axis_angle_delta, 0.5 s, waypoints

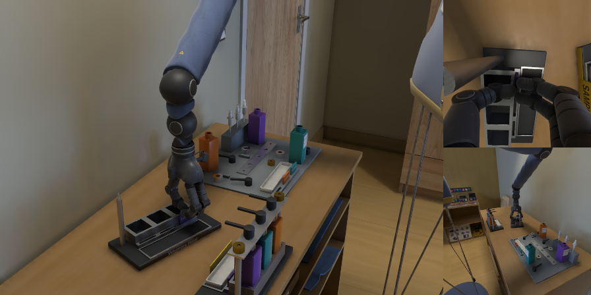R 735 -143 56, -2 1 -100, -65 76 3, 0, tips 0 -13 159, 15 8 161, -15 8 161. Base. Camera 705 1090 841, -5 -90 -43, -100 5 1

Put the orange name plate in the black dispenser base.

position: 0.0 0.0 0.0; gripper: 1.4; thumb: 0.0 -0.6 0.0; index: 0.0 1.0 0.0; middle: 0.0 1.0 0.0
base: 0.0 0.0 0.0
